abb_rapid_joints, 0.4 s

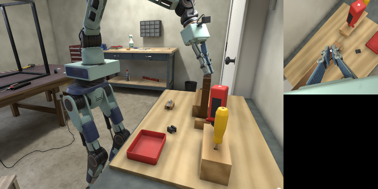R joints 31 45 52 87 -68 52 -112, 705 -32 251, 46 -20 -87, -40 -92 1, 8. Torso joints 415. Camera 835 -728 398, -50 79 -35, 85 53 -3
MoveAbsJ [30.8,45.4,52.3,86.9,-68.2,51.5,-112.2], vmax, fine, tool0;
g_MoveTo 8.1;
Set_torso [415.0];

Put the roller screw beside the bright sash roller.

MoveAbsJ [31.2,44.4,53.1,86.1,-66.3,53.0,-113.5], vmax, fine, tool0;
g_MoveTo 5.7;
